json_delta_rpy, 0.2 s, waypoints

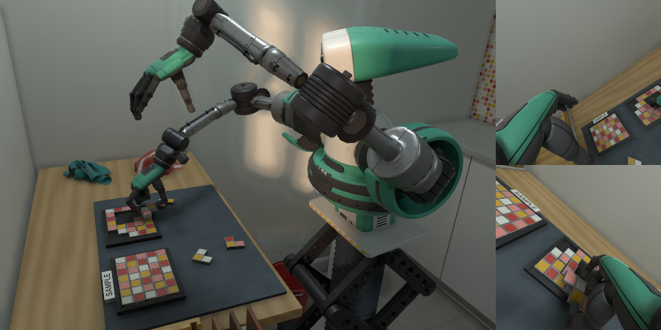R 512 -303 49, -1 7 -100, 99 13 0, 27, tips 16 19 107, 16 76 108, 7 45 63, -10 43 56, -22 42 51. L 489 -87 407, 0 0 -100, -100 0 0, 96, tips 15 12 123, 21 -106 124, 4 -106 125, -13 -107 122, -28 -104 102. Base. Camera 652 770 648, -36 -85 -39, -92 38 2

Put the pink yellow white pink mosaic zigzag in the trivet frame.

{"right": {"position": {"x": 15.1, "y": -30.6, "z": -6.3}, "rotation": {"roll": -0.5, "pitch": 0.0, "yaw": -5.9}, "grip": 0.12, "thumb": {"thumb_x": 0.0, "thumb_y": 8.9, "thumb_z": -2.6}, "index": {"index_x": 2.2, "index_y": -11.0, "index_z": -4.1}, "middle": {"middle_x": 0.0, "middle_y": 0.0, "middle_z": -0.1}, "ring": {"ring_x": -0.1, "ring_y": 0.3, "ring_z": -0.2}, "little": {"little_x": 0.4, "little_y": 0.0, "little_z": 0.0}}, "left": {"position": {"x": 0.2, "y": 0.1, "z": 0.1}}, "base": {"forward": -0.1, "left": 0.1, "turn_left": 0.0}}
